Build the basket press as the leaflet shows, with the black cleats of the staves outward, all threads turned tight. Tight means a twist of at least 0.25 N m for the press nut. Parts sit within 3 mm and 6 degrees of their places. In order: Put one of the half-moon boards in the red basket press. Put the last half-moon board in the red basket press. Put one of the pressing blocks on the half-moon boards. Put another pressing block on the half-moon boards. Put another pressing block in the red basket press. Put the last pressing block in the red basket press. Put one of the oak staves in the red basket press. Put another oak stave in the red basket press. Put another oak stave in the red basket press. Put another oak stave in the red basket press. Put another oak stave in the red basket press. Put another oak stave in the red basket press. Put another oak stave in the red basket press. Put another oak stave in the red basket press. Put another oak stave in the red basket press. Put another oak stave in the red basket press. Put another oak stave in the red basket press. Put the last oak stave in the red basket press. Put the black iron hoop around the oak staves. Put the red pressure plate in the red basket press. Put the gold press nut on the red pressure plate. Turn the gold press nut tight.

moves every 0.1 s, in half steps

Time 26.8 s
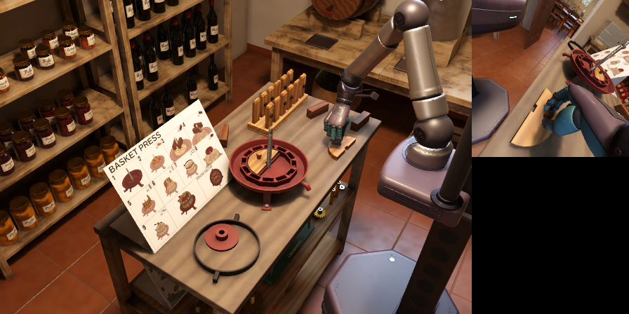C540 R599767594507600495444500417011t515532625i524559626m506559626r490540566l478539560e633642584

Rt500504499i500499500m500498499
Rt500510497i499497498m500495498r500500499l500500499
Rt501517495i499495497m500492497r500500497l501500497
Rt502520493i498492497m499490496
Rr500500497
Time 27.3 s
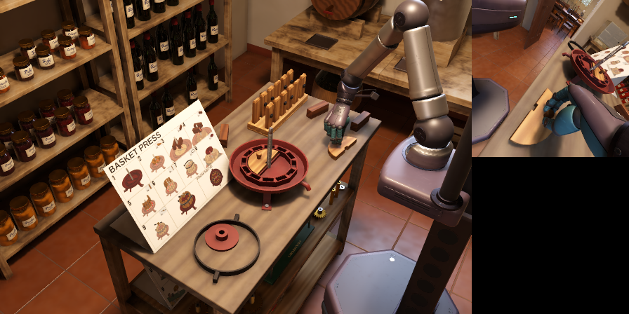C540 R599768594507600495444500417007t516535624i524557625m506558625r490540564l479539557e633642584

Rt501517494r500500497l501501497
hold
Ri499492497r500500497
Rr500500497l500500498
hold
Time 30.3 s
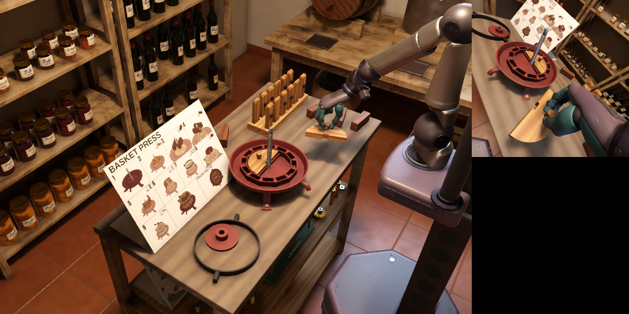C540 R583740580500600491400501506006t515536624i524557625m505558625r490543556l478542551e648626538

R462492467501558502500
R474494478501540502500
R481496486501528502500
R485498488501526502500
R487498487501524502500
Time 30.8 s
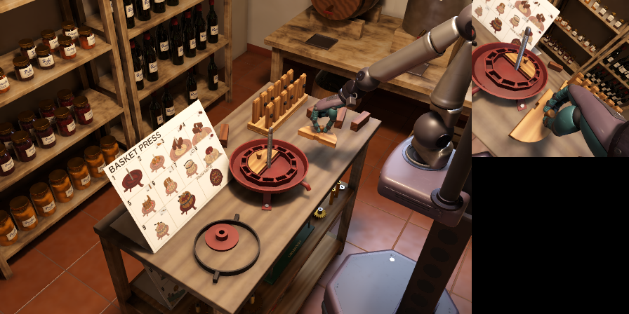C540 R577739575497600492407500538006t515536624i524557625m505558625r490543556l478542551e659626540

R487498487500524500500
R484498486498524501500
R485498488498524501500
R485498488498522501500
R489498486498520501500
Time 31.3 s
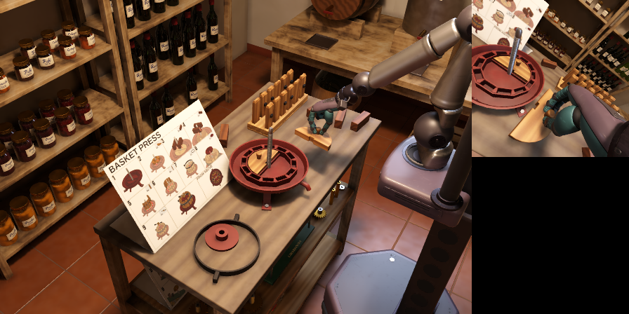C540 R573739572495600493416500554006t515536624i524557625m505558625r490543556l478542551e658626538

R489498486500520500500t499515495
R490500488500520500500
R488498489501520502500
R488500489499520503500
R488498489499520503500
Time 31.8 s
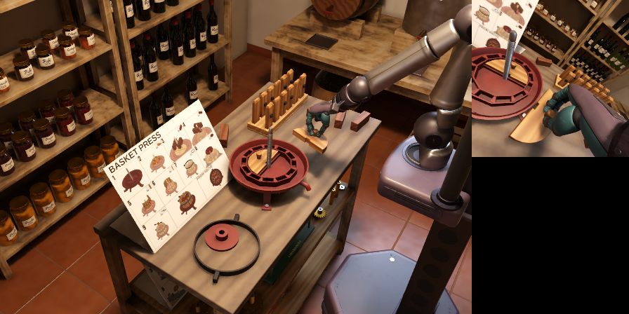C540 R571739569494600494423499564006t515536624i524557625m505558625r490543556l478542551e657626538

R480500484500530500500
R468498473500548500500
R455498460500564500500e434502523
R445498452501576502500e412508526
R440498448499582503500e390514525
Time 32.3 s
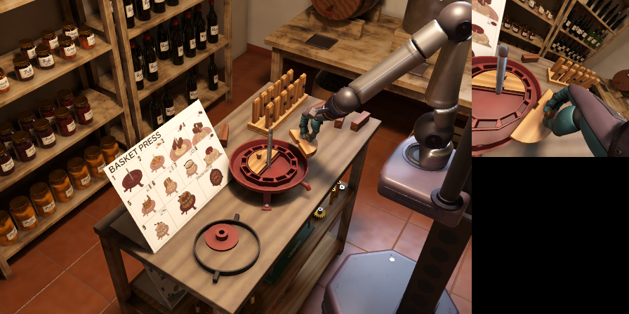C540 R562739562492600497455499589006t515536624i524557625m505558625r490543556l478542551e647627541

R438500444499584503500
R436502441499586503500
R434506438500584500500
R433508436500580500500
R434512438500572500500
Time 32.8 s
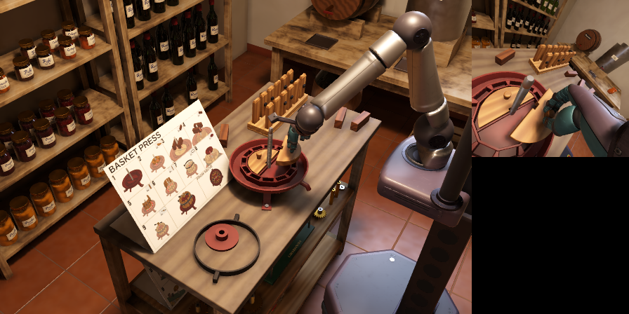C540 R547740549490599503515499599006t515536624i524557625m505558625r490543556l478542551e620633542

R444516446500558500500
R459522462500538500500
R477524479
R493516493
hold
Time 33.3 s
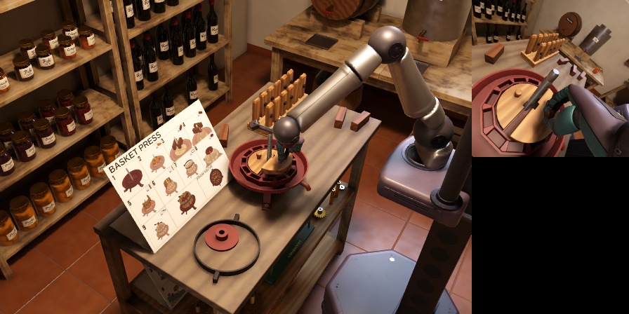C540 R540745543491600505536499593006t515536624i524557625m505558625r490543556l478542551e604642539

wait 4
R504498502
hold
hold
hold
R499502506499502498500
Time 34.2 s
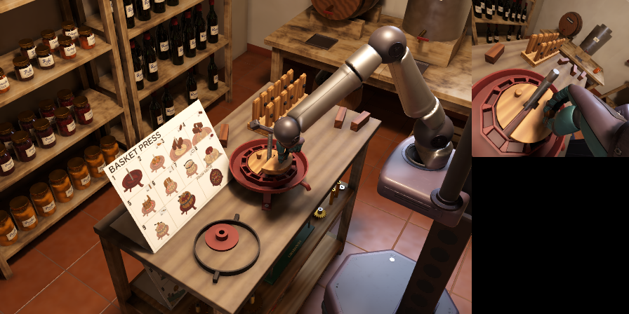C540 R540745543491600505536499593006t515536624i524557625m505558625r490543556l478542551e604642539

R495504508497504495500
R491506513497504492500
R491508513497504492500
R495512508
R499518503
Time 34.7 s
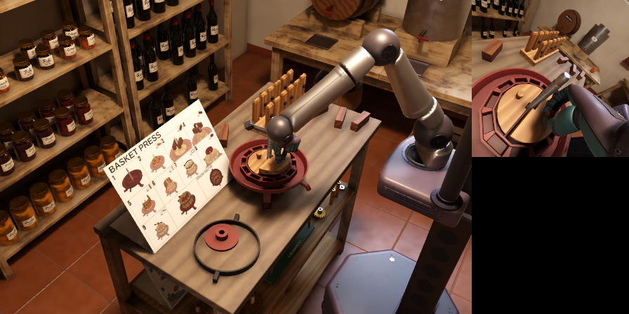C540 R538747545496600503538499592006t515536624i524557625m505558625r490543556l478542551e601644540

R503522501
R503526501
R503528501
R503526501e484514505
R503520501
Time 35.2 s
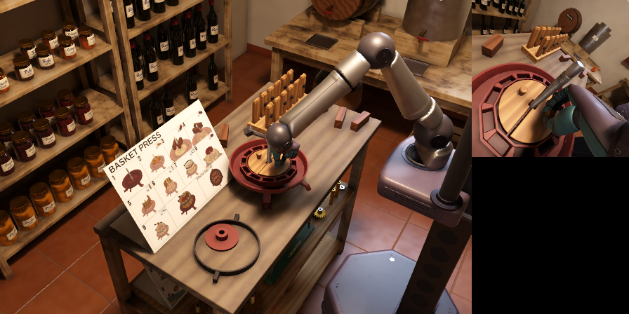C540 R538753545496600503538499592006t515536624i524557625m505558625r490543556l478542551e598647540

R503512501t499515495i498492497m501490495
hold
Rm500491496
R503500501
hold
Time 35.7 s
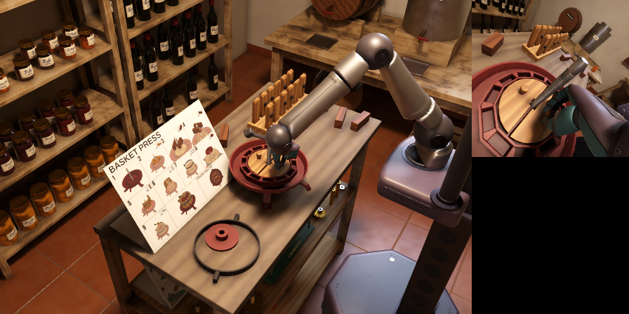C540 R538754545496600503538499592006t515535624i523557625m506558625r490543556l478542551e597648540

hold
R503500501500500500500t499512496i499494497m500494497
Rt500504499i500498499m500498499
Rt500499500i500501500m500501500
Rt500496500i500503500m500503500
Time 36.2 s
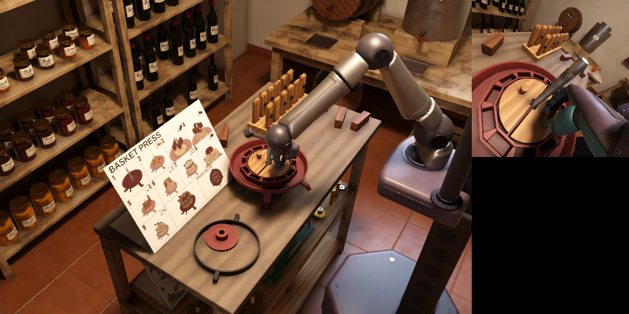C540 R538754545496600503538499592008t515535624i524558625m506559625r490543556l478542551e597648540

Rt500494500i500505500m500505500
Rt500492500i500507500m500508500r500499502l500498504
Rt500492500m500508500r500498506l500499503
Rt500493500r500499504l501498506
R504496500m501504500
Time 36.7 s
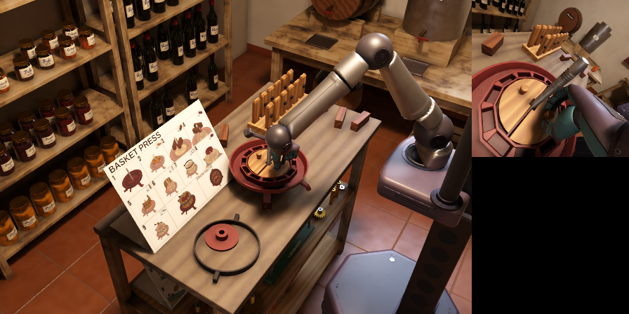C540 R538754545496600503538499592025t515527624i524566625m506567625r490541561l478540555e597648540

R504476500m501502501r500498504l500500503
R503448501500498500500t500499500m500503500r500500502l500500502
R501408502501492502500t500499500i500503500m500503500r500500502l500500502
R500378504500482504500t500495500i500508500m500506500r500500502
R498356511502470506500t500492500i500511500m500507500r500500502
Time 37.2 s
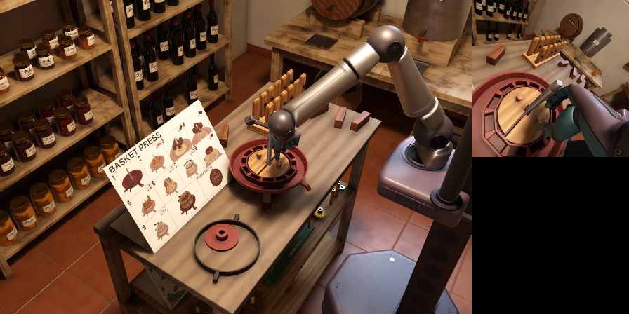C540 R538739545495600503532499595034t515523624i524570625m507573625r490540564l478539559e604642540

R491348520500458507500r500500502l501500501
R479352537501450509500
R466366558501444509500r500500501
R446402587500438512500
R430438609500436512500e541486538
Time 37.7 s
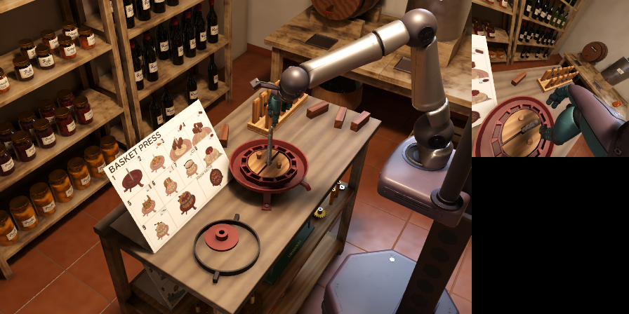C540 R531712556488599499494500600045t515517624i524577625m506577625r490541566l479539559e623632543

R419472626499432513500e519498547
R413490632497430514500e502506558
R412500633494428513500e489516571
R412504633494428513500e477528591
R412514633493428514500e467546619
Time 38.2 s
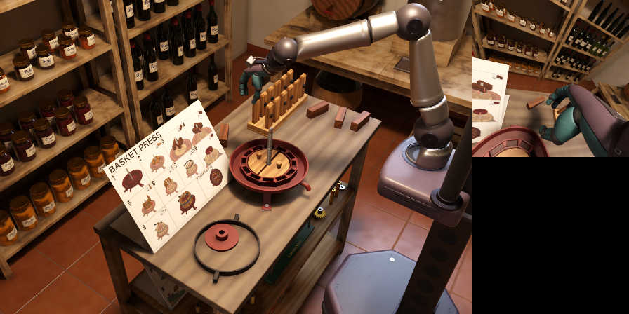C540 R513710580484598489450501587045t515517624i524577625m506577625r490541566l479539559e623634556

R413532632491428513500
R419560623489430512500
R428586610489432512500
R442614592488434510500
R454632572489436509500
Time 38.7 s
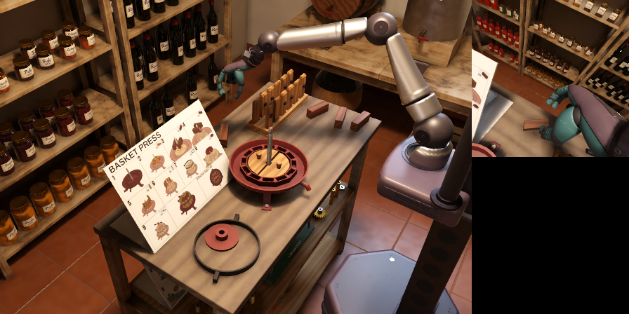C540 R496725606487596474412501547045t515517624i524577625m506577625r490541566l479539559e614654588

R467646552488440508500
R476650537490446506500
R486640523490454504500e463664561
R493624512492462503500
R499596506494472502500
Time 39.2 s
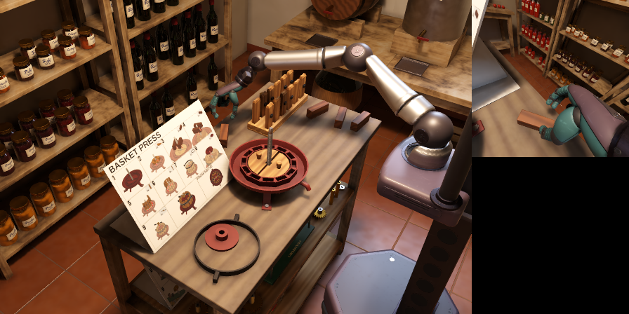C540 R491752612495593464401501515045t515517624i524577625m506577625r490541566l479539559e606689607

R501568502497482502500
R502536499
hold
hold
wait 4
R502498499
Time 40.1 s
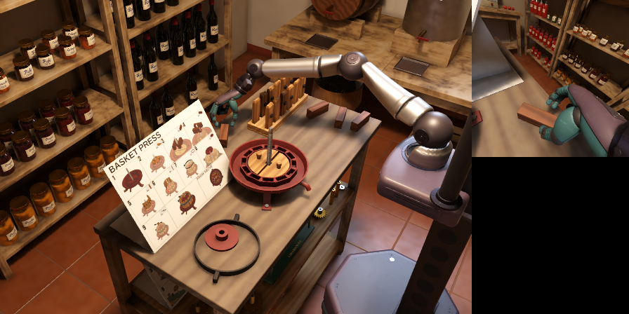C540 R491761612497593462400500507045t515517624i524577625m506577625r490541566l479539559e604697608

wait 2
R502516499t500503500i500499500m500499500
R501534497500498500500t501510499i499496499m500496499r500500498l500500498
R501546497t500504500i500498500m500499500r500499500l500499500
R501542497t501512498i499494499m500494499r500500498l500500499
R502526499t500501500i500499500m500499500r500500501l500500501
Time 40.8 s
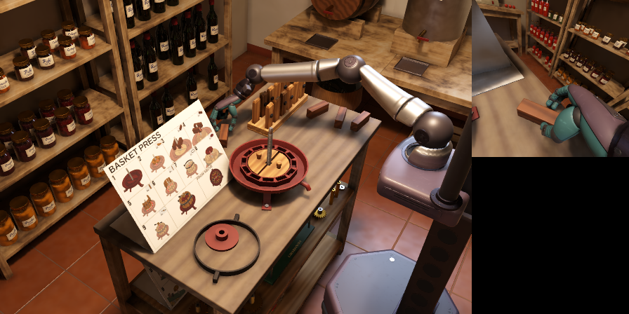C540 R491767612498593462400500506035t516524623i523574625m506575625r490540565l479539559e603701608

Rt500511498i500494500m500494499r500501499l500501499
Rt499493502i501501501m500501501r500500502l500500501
Rt499499502i500497501m500497501r500500501
Rt500500501i500499500m500499500
Rt501516496i499492498m500492498r500500498l501500498
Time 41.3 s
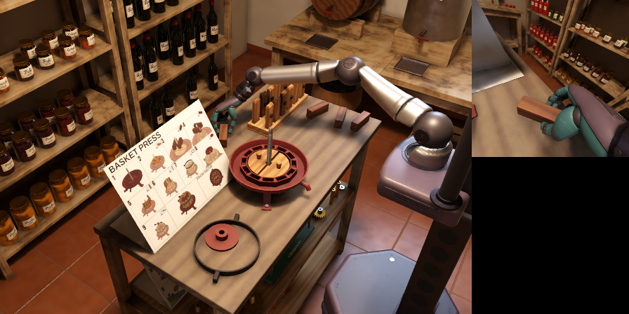C540 R491769612498593462400500506030t515525625i524570625m506571625r490540566l478539560e603702608

Rt502527491i499487497m499487496r500500497
Rt503527490i499486496m499486495
Rt503525491m499487496r500500497l501500497
Rr500500497
hold
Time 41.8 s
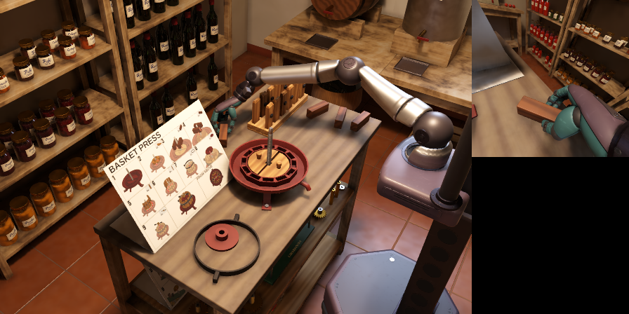C540 R491769612498593462400500506024t515529624i524568625m506569625r490540562l479539556e603702608

Rr500500497l500500498
hold
R502494499r500501497l500500498
R503476501
R503448501502498499500r500501498l500501498
R502410496502492499500
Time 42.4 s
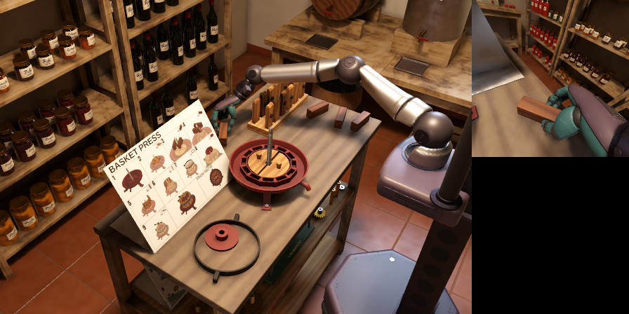C540 R491767612498593463400500506024t515529624i524568625m506569625r490541558l479539553e603700608

R504378491502484499500
R504358476500476500500r499501499l500501499
R508352461499470498500
R515360438497466499500
R522372415497462499500r500502499e491456475
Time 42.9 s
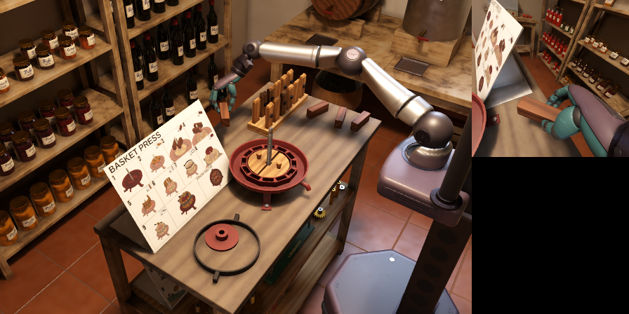C540 R492739606505593463401501489024t515529624i524568625m506569625r490542556l478541551e601689603

R530400391498460501500
R534428371500460500500
R536460356500460500500
R537480350500458500500
R538492348499458498500
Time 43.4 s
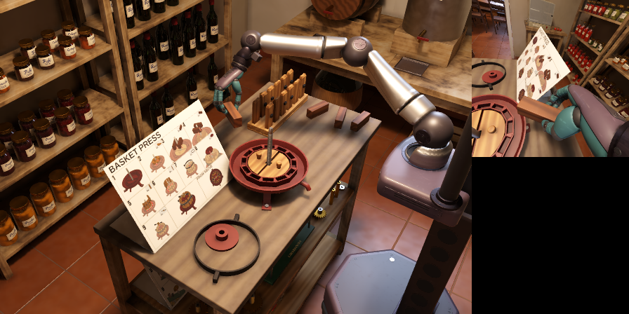C540 R499724580515593466408501461024t515529624i524568625m506569625r490543556l478541551e603679600

R539496346499458498500
R541498345497458499500e486492483
R547498351498458501500e488494484
R564498374498460501500e501492494
R581502403500462500500e515488505
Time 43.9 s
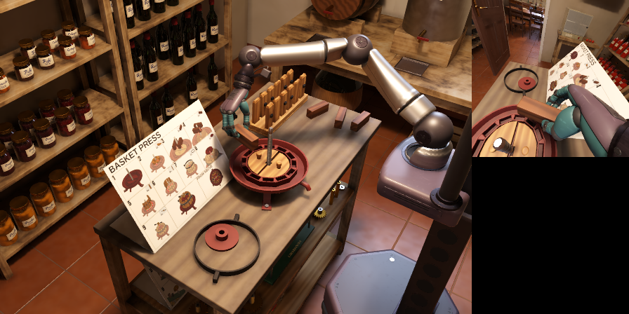C540 R508724548525593472424501435024t515529624i524568625m506569625r490543556l478541551e601676597

R582530462500466500500
R567564512499470498500
R542592535497474499500
R522600526497480499500
R511586510500486500500
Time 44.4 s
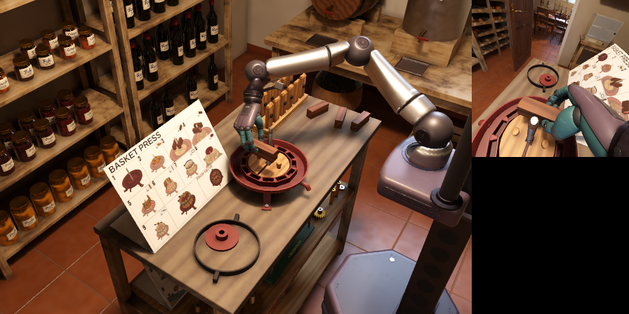C540 R520737547531593478440500420024t515529624i524568625m506569625r490543556l478541551e604681602

R506564501
R503536501
hold
hold
hold
hold
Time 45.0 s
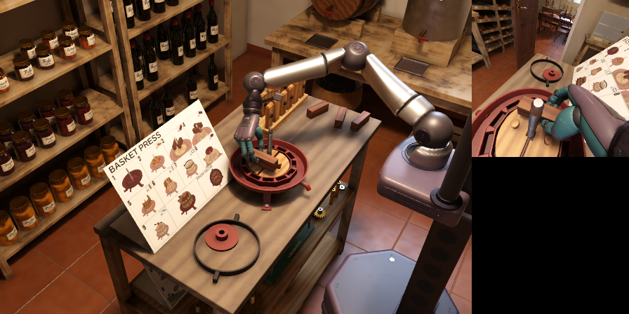C540 R520746547531593479443501418024t515529624i524568625m506569625r490543556l478541551e602685603

R508506505497502502500
R513512509496502500500t502525491i498487496m500487495l500501500
R514520507496502500500
R509520504
R506516501
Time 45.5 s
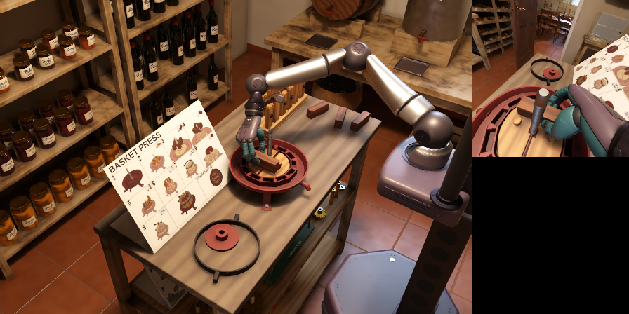C540 R522749548531592477442499419024t515529624i523568625m506568625r490543556l478542551e604687605

R503512501
hold
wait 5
R504500502
hold
hold
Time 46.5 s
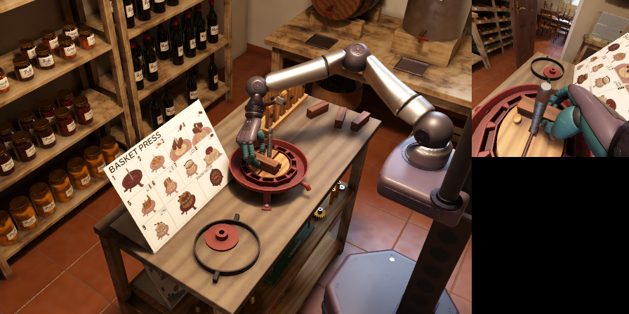C540 R522750548531592477442499419024t515529624i523568625m507569625r490543556l478542551e604688605

R503500501t501513497i499493499m500493498
Rt500499500i500499500m500499500
Rt500498500i500502500m500502500
Rt500497500i500504500m500504500
Rt500498500
hold
Rt500496500i500499500m500499500r500499502l500499501
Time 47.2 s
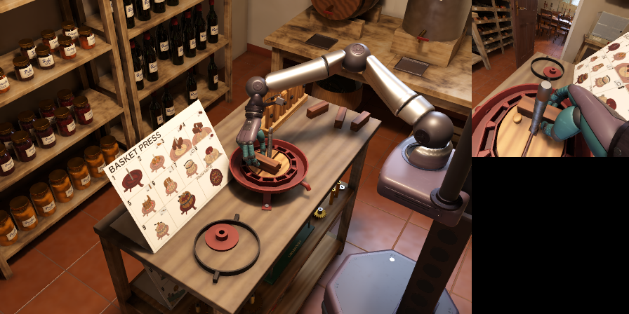C540 R522751548531592477442499419032t515525624i523572625m507573625r490543556l478542551e604688605

Ri500499500m500499500r500498506l501498505
R502484499r500498504l500499503
R503462501r500498507l501498505
R502426503500506500500i500501500l500500503e515470498
R506392510500514500500r500499505
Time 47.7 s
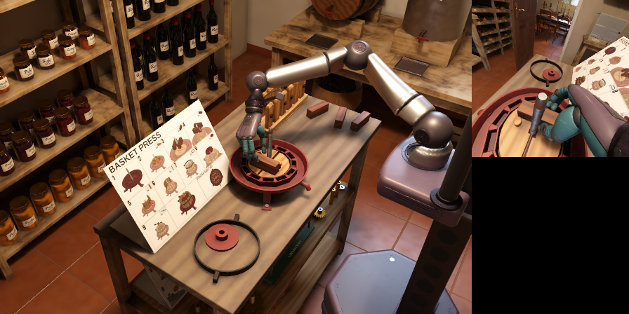C540 R522746548531592477441499419034t515522624i523571625m507572625r490540563l478540557e605685605

R514370529500524500500t500494500i500506500m500506500r500500502l500500502
R524366556500532500500r500500501
R534384590500540500500r500500501
R542416618500544500500l501500501e603450524
R548450638500546500500
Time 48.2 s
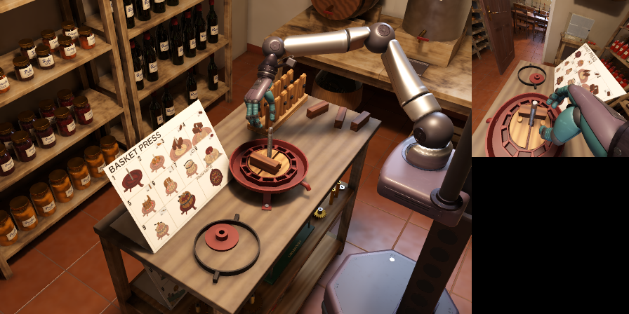C540 R527720564523592470422499438046t515516624i523577625m507578625r490540566l478540559e620670606

R554476648500548500500
R561490651500552500500l500499501
R567498649500554500500
R572500646500556500500e614480508
R579500642500556500500
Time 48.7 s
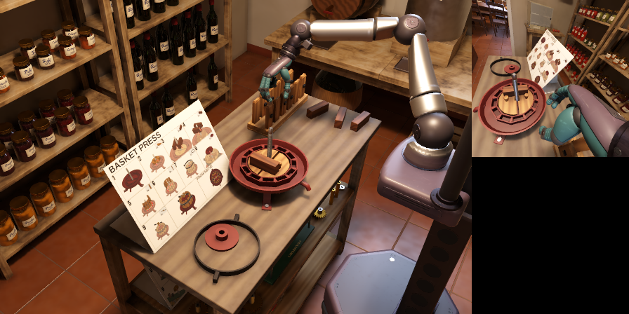C540 R539718595510592463404499472046t515516624i523577625m507578625r490540566l478539560e645665610

R584500639500558500500
R592500633502558499500
R598500627502558499500
R605500623502558499500e596474465
R609500618500558500500
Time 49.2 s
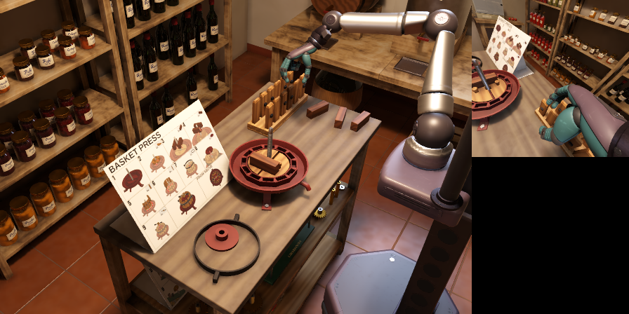C540 R557718621495592462401499510046t515516624i523577625m507578625r490540566l478539560e667659606

R614500612499558498500
R617510605499556498500
R617528598501554497500
R608560587502552499500
R593592576502550499500
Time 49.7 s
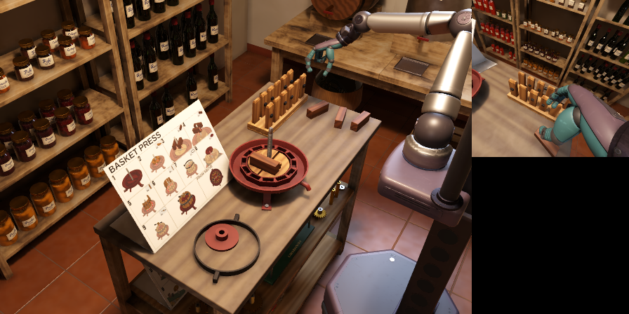C540 R580722644481592467413500549046t515516624i523577625m507578625r490540566l478539560e683655597

R572620556500548500500
R552638540500546500500
R534638523502540499500
R519630511502532499500
R509606504502524499500
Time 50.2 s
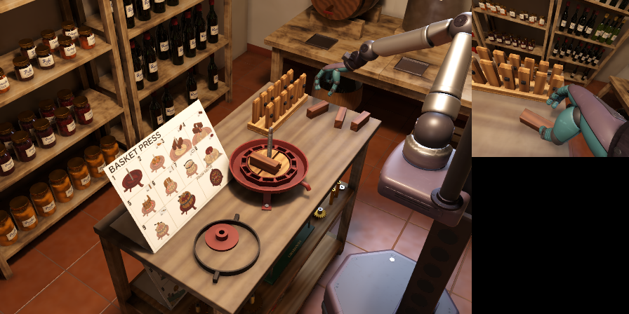C540 R591752653471592475434500575046t515516624i523577625m507578625r490540566l478539560e685659599

R504580500502518499500
R503550498502512499500
R502524496
R501508497
hold
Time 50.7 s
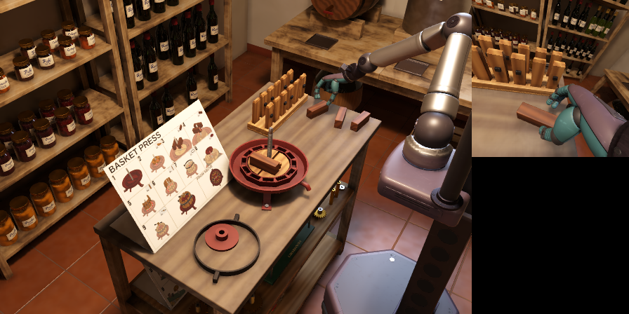C540 R591761653470593477440500580046t515516624i523577625m507578625r490540566l478539560e682661602

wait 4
R500498496
hold
hold
R500498496
hold
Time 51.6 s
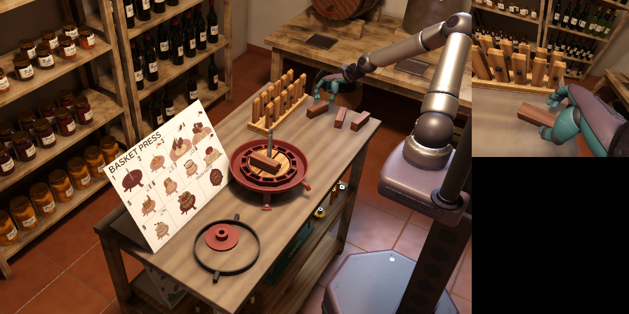C540 R591761653470593477440500580046t515516624i523577625m507578625r490540566l478539560e681660602

hold
R499516498
R499532498t500506500i500497500m499498500r500500499l500500499
R499544498500498500500t500504500i500496500m500496500r500500499
R499540498t500508500m500497500
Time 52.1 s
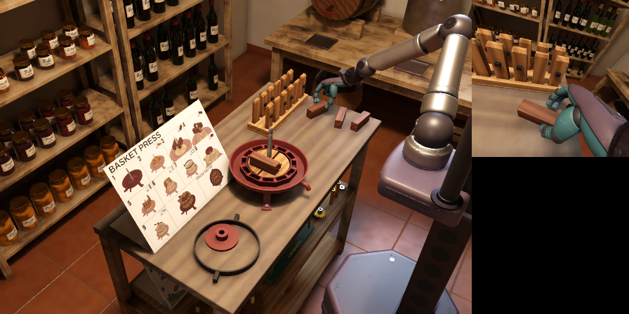C540 R591765653470593477439500580041t515520624i523575625m506576625r490540566l478539559e681663605

R502526499t501517497i499492499m500492498r500500497l501501498
R501512497t500504500i500498500m500498500r500500501l501500500
Rt500496501i500501501m500500501r500500501
Rt500498501i500500501m500501501
Rt501512497i500493499m500494499r500501498l500500499
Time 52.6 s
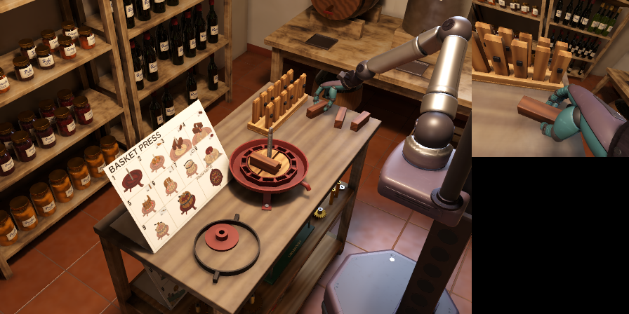C540 R591769653470593477439500579033t515524624i523572626m506573625r490540566l479539559e681665606

Rt502525492i499487496m499488496r500500497l500500497
Rt499500501i501497500m500496501r500500501l500500501
Rt500504500i500496500m500498500r500500501l500500501
Rt501515496i499491498m500493498r500501499l500501500
Rt503527490i498487496m499489495r500500497l501500497
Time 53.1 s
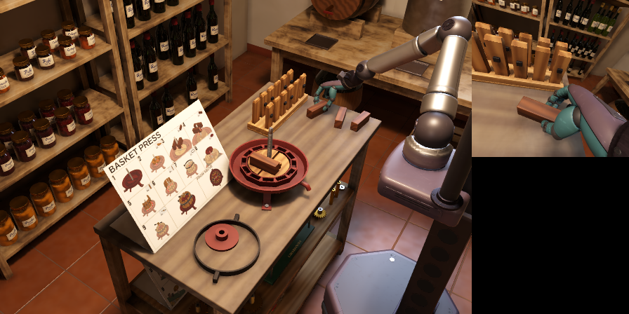C540 R591769653470593477439500579026t515528624i524569625m506569625r490540565l479539559e681665606

Rr500500497l501501497
Rt503527490i499485496m499487496r500500497
Rr500500497l500500498
Rl500500498
Rr500500497l500500498
hold
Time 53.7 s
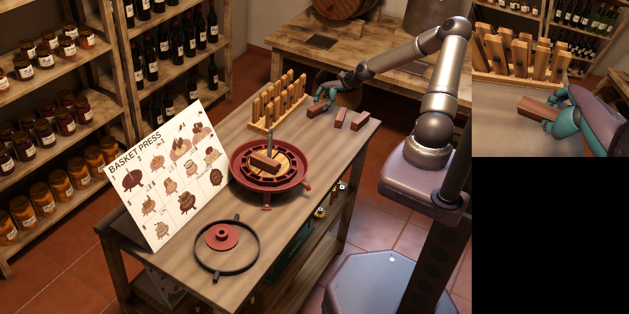C540 R591769653470593477439500579024t515529624i524568625m506569625r491540560l479540554e681665606

Rr500501497l500501498
R502494499
R502474499501502497500
R501446497501504497500r499501499l500501499
R493406485502514499500
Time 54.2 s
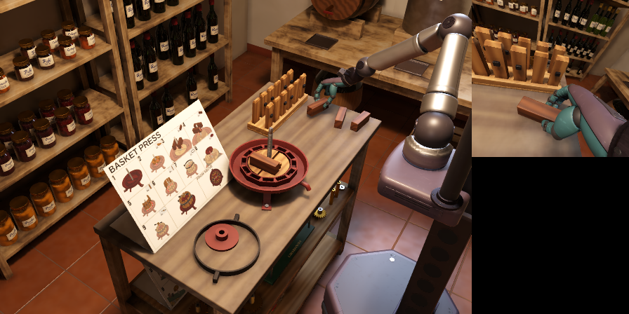C540 R591764653471593478440501580024t515529624i524568625m506569625r490541557l478541552e680662604

R485380465500524500500
R469376432500534500500r500501499
R454394406500538500500
R455430408500534500500
R465460427500528500500
